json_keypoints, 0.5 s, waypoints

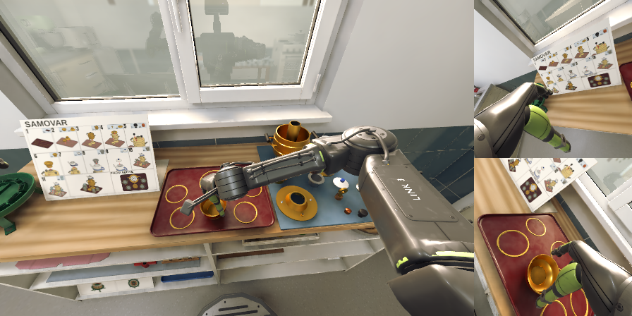R 420 42 72, 3 -3 -100, 87 49 1, 95, tips 15 -9 124, 23 98 127, 6 104 125, -10 41 65, -21 39 59. L 342 441 304, -1 0 -100, -88 -48 1, 96, tips 15 12 123, 21 -106 124, 4 -106 125, -13 -107 122, -28 -104 102. Base. Head -6 42. Camera 104 -6 543, 74 -7 -67, -10 -100 0
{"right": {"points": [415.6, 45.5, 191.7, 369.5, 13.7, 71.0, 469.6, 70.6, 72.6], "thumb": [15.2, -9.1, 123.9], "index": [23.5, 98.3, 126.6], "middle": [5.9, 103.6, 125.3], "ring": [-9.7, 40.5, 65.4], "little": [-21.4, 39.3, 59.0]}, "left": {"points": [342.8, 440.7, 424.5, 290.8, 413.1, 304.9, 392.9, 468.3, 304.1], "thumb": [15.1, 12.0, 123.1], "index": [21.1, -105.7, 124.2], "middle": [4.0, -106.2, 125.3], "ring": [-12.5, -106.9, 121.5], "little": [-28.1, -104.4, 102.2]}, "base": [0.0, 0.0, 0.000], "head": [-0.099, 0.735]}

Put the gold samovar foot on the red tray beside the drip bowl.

{"right": {"points": [432.6, -50.9, 226.2, 387.4, -75.5, 105.3, 485.3, -31.9, 107.3], "thumb": [15.2, -5.6, 124.9], "index": [23.4, 100.9, 125.1], "middle": [5.9, 98.3, 125.3], "ring": [-9.7, 40.7, 65.4], "little": [-21.4, 39.5, 58.8]}, "left": {"points": [342.7, 440.2, 424.7, 290.8, 412.5, 305.1, 392.8, 467.7, 304.3]}, "base": [-0.1, -0.2, 0.000]}
